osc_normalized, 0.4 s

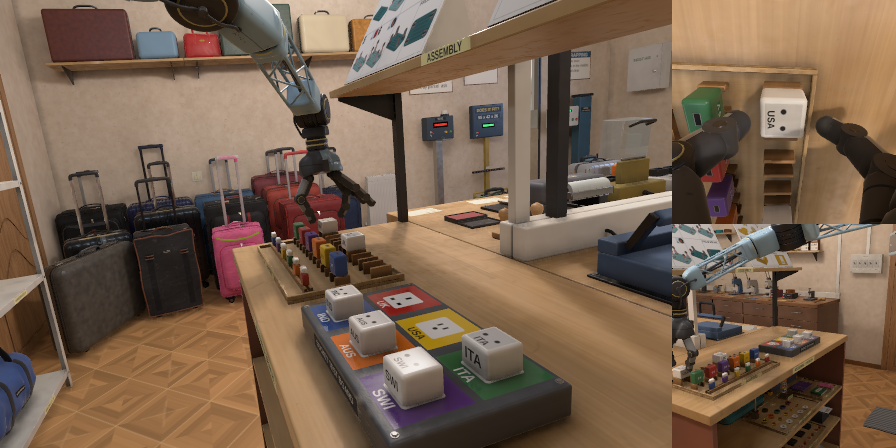R 910 163 86, 4 -2 -100, 94 -34 4, 61, tips 0 -44 176, 30 124 157, 0 41 178, -30 124 157. Camera 247 -771 304, 58 78 -21, 79 -61 -9

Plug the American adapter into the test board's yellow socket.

[-0.006, 0.000, -0.128, 0.000, 0.000, -0.001, 0.38, 0.000, 0.030, 0.001, 0.000, 0.000, 0.000, 0.000, -0.031, 0.001, 0.000, 0.000, 0.000]
